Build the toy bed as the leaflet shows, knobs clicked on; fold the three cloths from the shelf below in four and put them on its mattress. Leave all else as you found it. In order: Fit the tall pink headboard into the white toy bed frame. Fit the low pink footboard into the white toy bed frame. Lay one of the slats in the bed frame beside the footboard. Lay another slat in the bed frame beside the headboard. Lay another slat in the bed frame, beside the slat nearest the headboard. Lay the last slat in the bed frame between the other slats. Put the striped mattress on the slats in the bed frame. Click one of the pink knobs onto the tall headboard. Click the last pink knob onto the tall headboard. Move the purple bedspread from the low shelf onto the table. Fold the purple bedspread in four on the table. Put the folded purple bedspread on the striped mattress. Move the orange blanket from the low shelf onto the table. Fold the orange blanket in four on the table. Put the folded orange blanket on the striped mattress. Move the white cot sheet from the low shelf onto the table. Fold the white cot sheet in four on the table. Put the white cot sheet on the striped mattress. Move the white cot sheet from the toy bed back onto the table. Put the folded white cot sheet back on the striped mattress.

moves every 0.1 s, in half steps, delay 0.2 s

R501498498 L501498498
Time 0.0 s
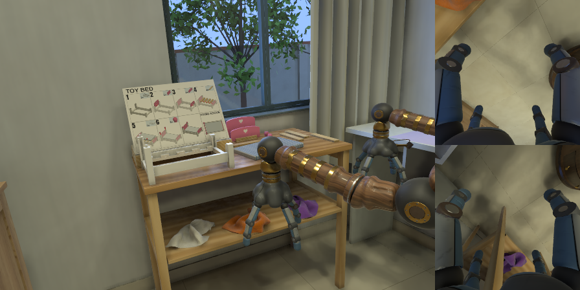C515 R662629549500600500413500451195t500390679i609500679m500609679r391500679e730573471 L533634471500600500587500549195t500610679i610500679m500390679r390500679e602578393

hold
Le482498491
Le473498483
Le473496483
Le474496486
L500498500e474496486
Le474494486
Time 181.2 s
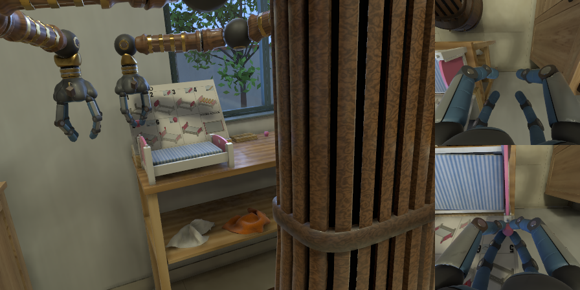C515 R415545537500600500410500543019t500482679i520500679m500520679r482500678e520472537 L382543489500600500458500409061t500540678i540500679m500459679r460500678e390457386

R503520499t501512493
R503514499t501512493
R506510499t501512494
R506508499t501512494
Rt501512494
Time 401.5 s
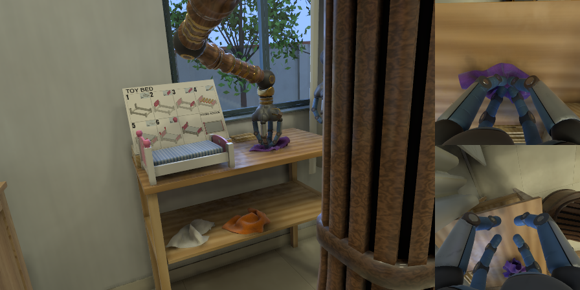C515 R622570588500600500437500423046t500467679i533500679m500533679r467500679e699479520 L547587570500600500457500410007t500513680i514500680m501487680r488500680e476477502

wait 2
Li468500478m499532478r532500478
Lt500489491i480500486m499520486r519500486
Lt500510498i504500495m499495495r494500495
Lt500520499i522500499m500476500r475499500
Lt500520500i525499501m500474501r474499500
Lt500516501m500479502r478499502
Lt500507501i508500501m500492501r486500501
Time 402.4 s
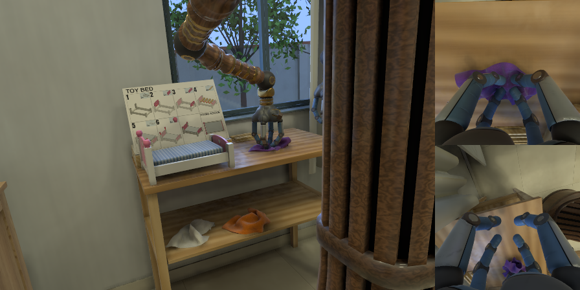C515 R622570588500600500437500423046t500467679i533500679m500533679r467500679e699479520 L547588569500600500457500410023t500523677i519500676m500481676r481500677e477478502

Lr494500501
Lm500501500r501500500
L499500497t500498499i497500499m500503499r504500499
L499502497t500494498i492500498m500508497r508500498
Lt500493498i490500497m500509497r509500497
L499500497
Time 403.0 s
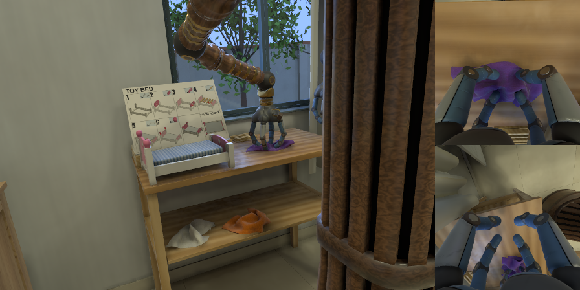C515 R622570588500600500437500423046t500467679i533500679m500533679r467500679e699479520 L547588569500600500457500410056t500538679i537500678m500462679r460500678e477478502

L499500497t500498500i498500500m500502500r502500500
Lt500500501i501500501m500499501r499500501
L498500499t500501501i503500502r498500502
Lm500498501r498500501
Lm500498501r498500501
Li502500500
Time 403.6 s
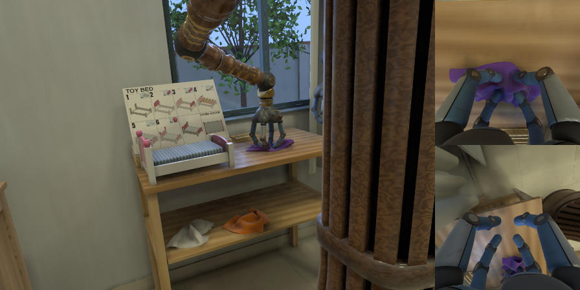C515 R622570588500600500437500423046t500467679i533500679m500533679r467500679e699479520 L547589569500600500457500410043t500532678i531500678m500469677r467500677e477478502

Lt500501501m500498501r497500501
L498500496i501500501
Li501500501
hold
Lr498500501
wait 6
L499492497
L499482497
L498470499r499500501
L499462497t500504500i504500500m500497501r499500501
L495452497t500505501i505500501m500495501r498500501
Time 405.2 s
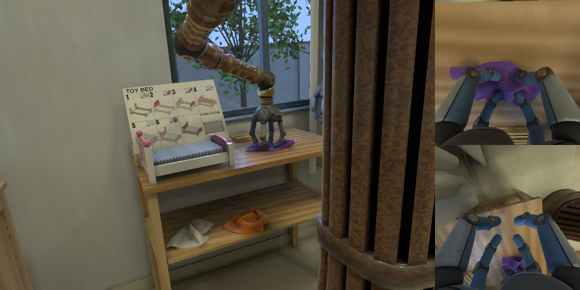C515 R622570588500600500437500423046t500467679i533500679m500533679r467500679e699479520 L547588569500600500457500410046t500532678i533500678m500467678r465500678e476478502

L487446501t500504500i504500500e494470506
L477448507i502500500
L467454510r499500500
L462458511
L459458512
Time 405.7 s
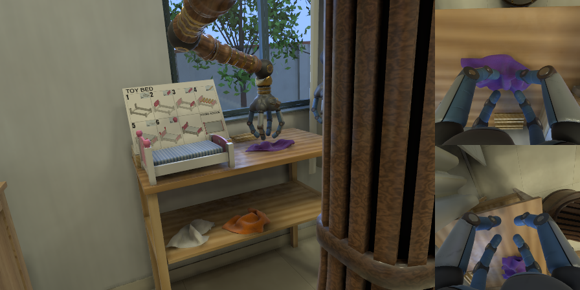C515 R622570588500600500437500423046t500467679i533500679m500533679r467500679e699480520 L544575570500600501457500410055t500537679i537500679m500462679r463500679e472470502

L456458512e487478499
L458460514
L458460514
L459460512
L462464511
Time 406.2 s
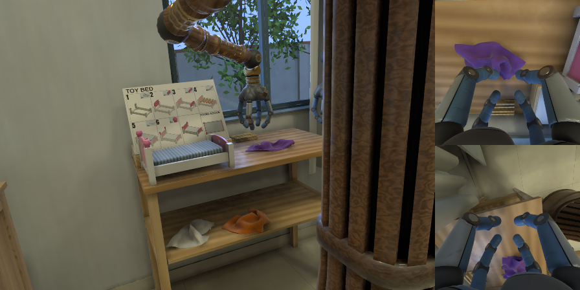C515 R622570588500600500437500423046t500467679i533500679m500533679r467500679e699479520 L533563575500600500457500410056t500537679i538500679m500462679r462500679e465464500

L469470508
L478478505
L485484502
L491490499
L496496500
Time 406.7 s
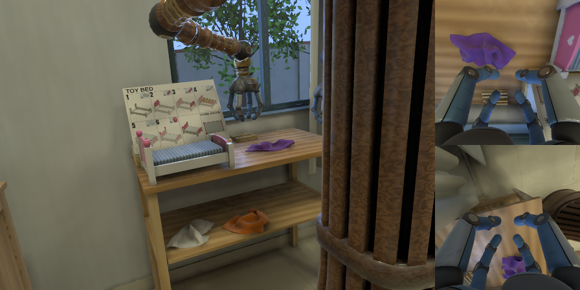C515 R622570588500600500437500423046t500467679i533500679m500533679r467500679e699479520 L524555578500600500457500410056t500537679i538500679m500462679r462500679e460460498

Le510496504
hold
hold
R492500495500498500500r501500500 L500502493500502500500t500498500i497500500m500503500r503500500
R484498492 L500502493500506500500t500496500i495500500m500506500r505500500
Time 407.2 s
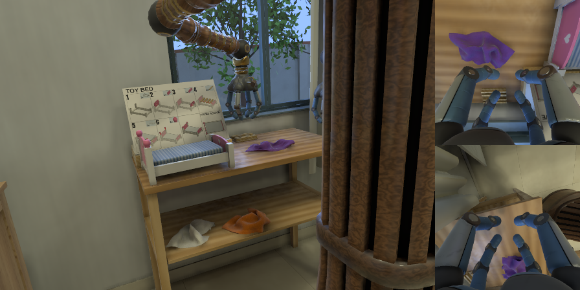C515 R622570588500600500437500423046t500467679i533500679m500533679r467500679e699479520 L523554578500600500457500410056t500537679i538500679m500462679r462500679e460458498

R473498487500496500500 L501506491500510500500t500496500i495500500r505500500
R464500486502494501500 L502510489500514500500t500496500i495500500m500505500r505500500
R454500483502492501500 L504514486500516500500t500498499i496500498m500505498r505500498
R449500479500492500500 L504514483500520500500t500492497i488500495m500513495r513500495
R447500478500492500500 L504516483500522500500t500499500i499500500m500502499r502500499
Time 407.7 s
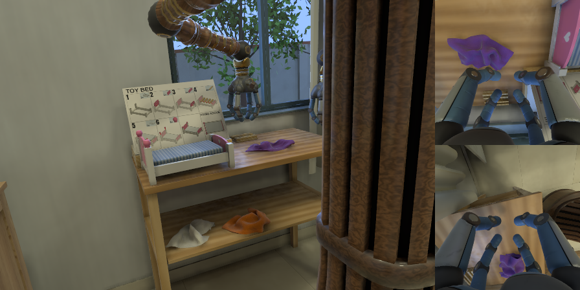C515 R617570586500600500439500421046t500467679i533500679m500533679r468500679e697480522 L523556577500600500451500413045t500533679i532500679m500468679r467500679e460460498

R445502479500492500500 L504516483500520500500t500497499i495500498m500505498r505500498
R445502479500492500500e468504527 L504516483500520500500t500503502i505500503m500494503r494500503
R445500479500490500500 L504516483500522500500e503510502
R446500480500490500500 L504516483500522500500e505506503
R446500480500492500500 L505514484501520498500
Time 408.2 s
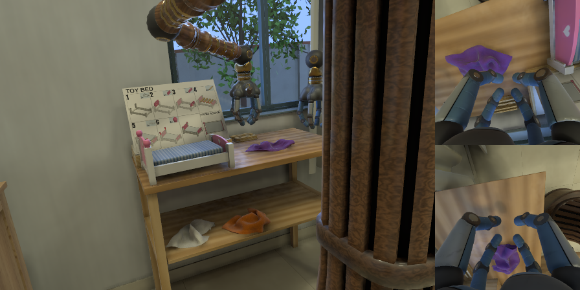C515 R603571582500600500445500417046t500467679i533500679m500533679r468500679e690482527 L525560574499600500436500423034t500528677i526500676m500475676r475500676e458463497

R446500477500492500500 L505516484501520498500m500499500
R446500477500492500500 L504516483500520500500m500499500
R447502478500492500500 L502516482500520500500
R448504481500492500500 L502518485500520500500
R448510481500494500500e459510519 L503526488500518500500
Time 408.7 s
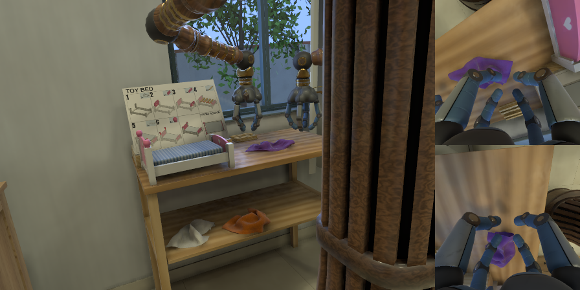C515 R587572576500600500453500412046t500467679i533500679m500533679r468500679e681483533 L526566569500600500421500439042t500531679i530500679m500470679r470500679e457464497

R452516481500496500500e460510517 L502534489500512500500
R460520484 L500538493500506500500
R469520489502498501500 L500536496
R477516492 L499528497e511518502
R484510492 L499520497e511508505
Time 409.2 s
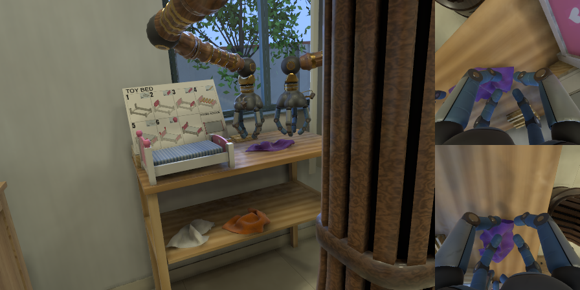C515 R574576572500600499457500410046t500467679i533500679m500533679r468500679e671486538 L527574567500600500413500451042t500531679i530500679m500469679r470500679e458469496

R490504494 L499508497e508508503
hold
L499498497
hold
hold
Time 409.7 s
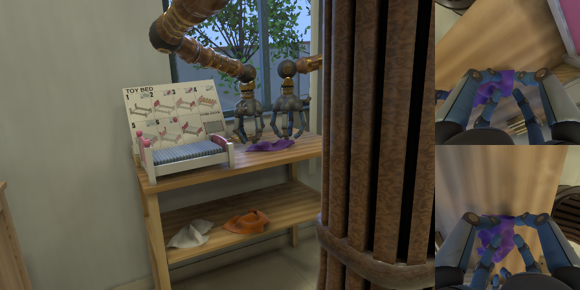C515 R570579570500600500458500409046t500467679i533500679m500533679r468500679e668488539 L527579567500600500413499451042t500531679i530500679m500469679r470500679e459471496

L499498497
R499502497 L499502497
R499506497 L498508496
R499514497 L498514496
R502522497 L498520496
R503526495 L498524496
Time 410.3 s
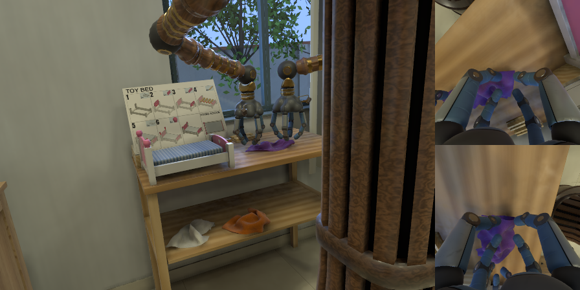C515 R570580571500600500458500409046t500467679i533500679m500533679r468500679e668489539 L527580567500600500413500450042t500531679i530500679m500469679r470500679e459472496

R500526496 L498526496
R499522497 L498524496
R499516497 L499518497
R499508497 L499510497
hold
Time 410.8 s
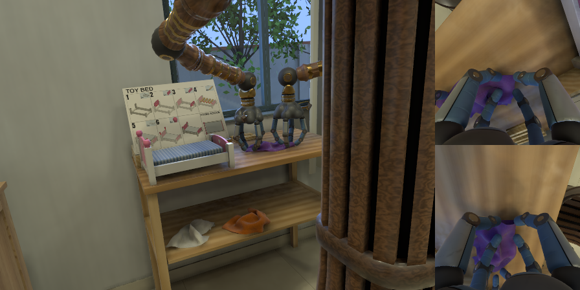C515 R571587570500600500458500409046t500467679i533500679m500533679r468500679e667492537 L526587566500600500413499450042t500531679i530500679m500469679r470500679e460477496

hold
hold
R499500497 L498500499
R499502497
R499504497 L499500497
L499502497
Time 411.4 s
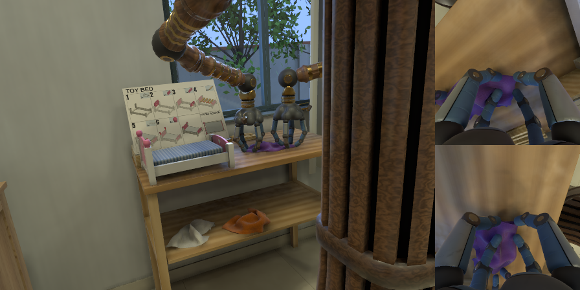C515 R571588570500600500458500409046t500467679i533500679m500533679r468500679e667493537 L526588566500600500413500450042t500531679i530500679m500470679r470500679e461478496

R498502499
R498504499
hold
hold
Rt500503500i497500500m500497500r501500501 Lt500497500i497500500m500502500r503500500
Rt500505500i495500500m500494500r504500501 Lt500495500i495500500m500504500r505500500
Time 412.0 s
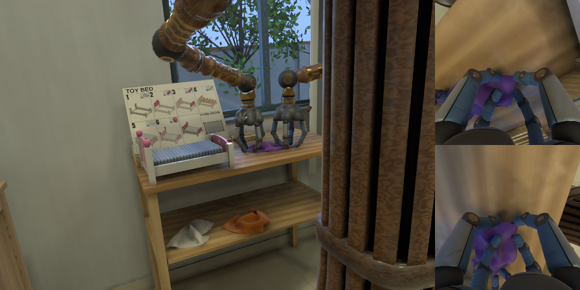C515 R571589570499600500458500409045t500467679i533500679m500532679r469500678e667494537 L527589567500600500413500450041t500531679i530500679m500470679r470500679e461478496

R499504497t500505500i495500500 Lt500495500i495500500m500504500r505500500
Rt500505500i495500500m500494500r505500501 Lt500495500i494500500m500504500r505500500
Rt500505500i495500500m500494500r504500501 Lt500495500i494500500m500504500r505500500
Rt500505500i495500500m500494500r505500500 Lt500495500i494500500m500504500r505500500
R502506497t500505500i494500500m500494499r505500500 Lt500495500i494500500m500505500r506500500
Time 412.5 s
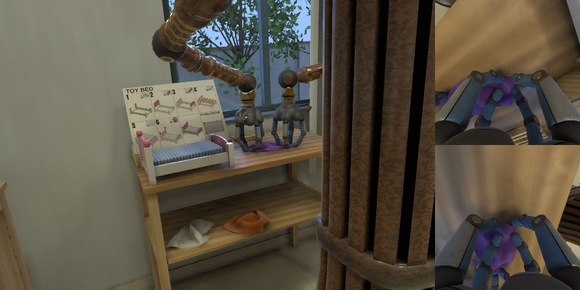C515 R570589570499600500458500409034t500473679i528500679m500527679r473500679e667494537 L527589567500600500413500450032t500525679i525500679m500474679r475500679e461478496

Rt500506500i494500500m500494499r505500500 Lt500495500i494500500m500505500r506500500
Rt500506500i494500500m500494500r504500501 Lt500495500i493500499m500505500r507500499
Rt500506500i494500500m500495500r504500501 Lt500494500i493500499m500506500r507500499
Rt500506500i494500500m500494500r502500501 Lt500494500i492500499m500506500r507500500
Rt500506499i494500499m500494499r499500500 Lt500494499i492500498m500507499r506500499
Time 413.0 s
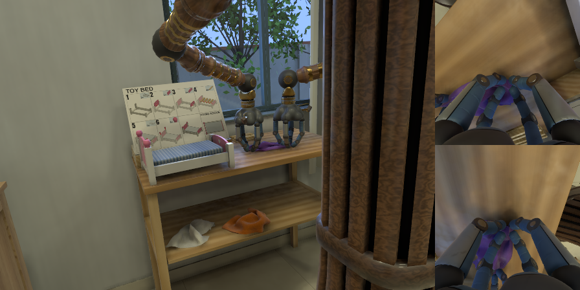C515 R571589570499600500458500409016t500483679i519500679m500518679r481500679e667494537 L527588567500600500413500450017t500516679i517500680m500480679r483500679e461478496

R501506498t500507499i493500499m500493499 Lt500498499i497500498m500502499r507500499
Rt500502499i492500499m500497499 L498504499r508500499
R499504497t500503498i496500498m500497498r502500499 L499502497t500493497i489500495m500508496r507500496
Rt500510494i486500492m501485492r513500494 L499502497t500486492i478500488m499519490r517500488
Rt500518490i477500485m501475485r524500487 Lt500479488i468500480m499528483r527500480
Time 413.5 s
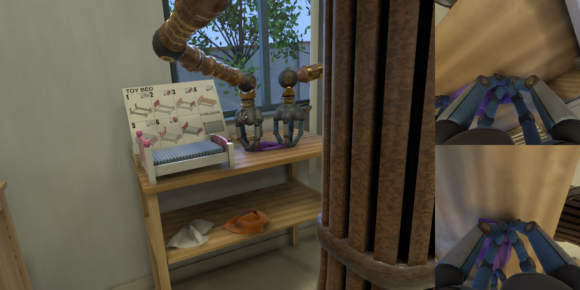C515 R571589570500600500458500409008t500487680i514500681m499515680r480500679e667494537 L527588567500600500413500451012t500514680i517500681m501482680r489500681e461478496

Rt500523486i469500478m501468478r530500481 L499504497t500478486i465501477m500529481r530501479
hold
Ri470499479
Rt500521487m501470479
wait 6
R499506497
hold
R499504497
hold
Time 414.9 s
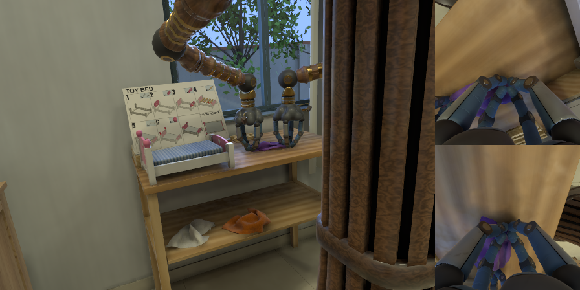C515 R571589570499600500458500409003t500489679i513501679m499512679r484500678e667494537 L527588567500600500413500450006t500512679i515500681m500486678r489499679e461478496

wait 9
R499498497 L498498496
R499492497 L498490496
R501486498 L499482497
R499480497m500471480 L499472497
R499472497 L499464497
R498468499 L499460497
R501466503 L501462498500494500500
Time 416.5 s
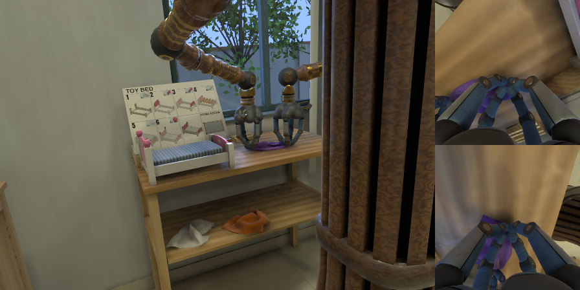C515 R571586570500600500458500409001t500490678i511502678m500511678r484501678e668493537 L526585567500600500413500450006t500512679i514500681m500486678r489500679e460476496

R502466504 L503468499500488500500e502486504
R504468505 L504472500500486500500e506484506
R502470508 L503472502500486500500
R504470512 L503474502500486500500
R506472513 L504474500498486499500
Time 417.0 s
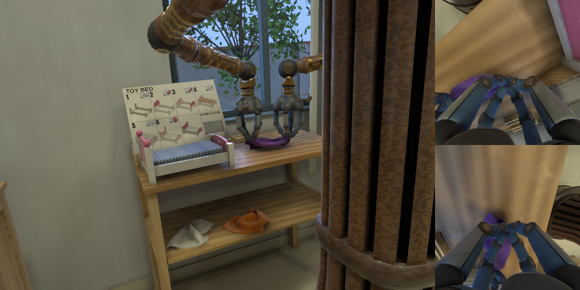C515 R571578571500600500458500409001t500490678i511502678m500511678r484501678e669488538 L527576567500600500417500444006t500512679i514500681m500486678r490500679e458471496

R505472515 L506474502498486499500
R505472515 L505474503500486500500
R505472515 L503474502500486500500
R506470513 L504472500500484500500
R506470513e497480508 L504472500500484500500e505486503
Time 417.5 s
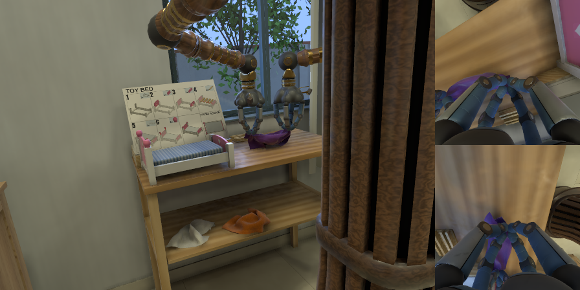C515 R573570576500600500458500409001t500490678i511502678m500511678r484501678e670484539 L529569568500600499425499434005t500512679i514500680m501487678r490500679e459468497

R505472515 L504474500500486500500e507484504
R505472515 L504474500500486500500
R505470515 L505474503500486500500
R506470513 L505474503500486500500
R506470513 L503472502500486500500
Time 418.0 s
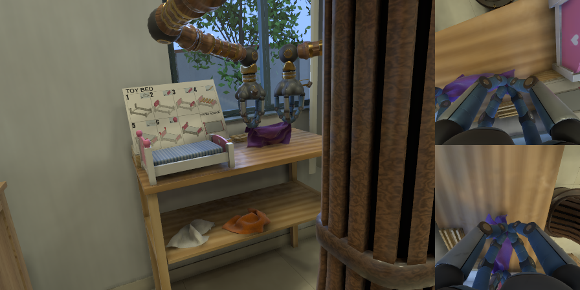C515 R575562580500600500458500409001t500490678i511502678m500511678r484501678e671479540 L530561569500600500436499423006t500512679i514500680m501487678r490500679e459464497

R505472515 L504472500500486500500
R505472515 L504474500500486500500
R504474512 L504478500500488500500
R504480509 L503482499500490500500
R501484506 L500486500500492500500
